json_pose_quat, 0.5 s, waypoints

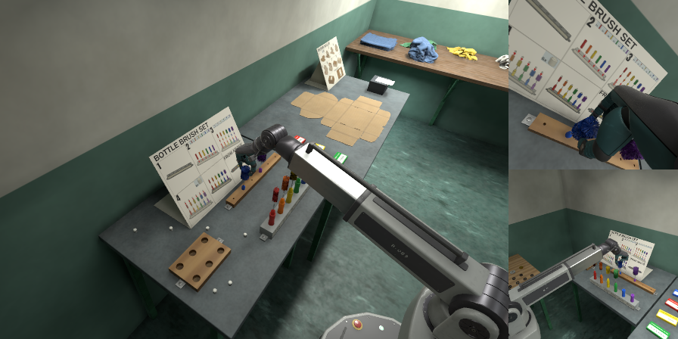R 826 -105 133, -1 0 -100, 99 -13 -1, 20, tips 15 14 122, 16 62 122, 6 36 87, -9 31 78, -18 32 70. Base. Camera 353 583 874, 39 -64 -66, -82 -57 6
{"arm": {"position": [0.826, -0.105, 0.133], "rotation": [0.002, -0.751, -0.661, 0.003], "gripper": 0.020, "thumb": [0.015, 0.014, 0.122], "index": [0.016, 0.062, 0.122], "middle": [0.006, 0.036, 0.087], "ring": [-0.009, 0.031, 0.078], "little": [-0.018, 0.032, 0.070]}, "base": [0.000, 0.000, 0.000]}

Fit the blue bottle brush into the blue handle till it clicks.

{"arm": {"position": [0.826, -0.105, 0.134], "gripper": 0.000, "thumb": [0.017, 0.042, 0.115], "index": [0.019, 0.042, 0.116], "middle": [0.006, 0.034, 0.083], "ring": [-0.009, 0.030, 0.074], "little": [-0.017, 0.031, 0.066]}}
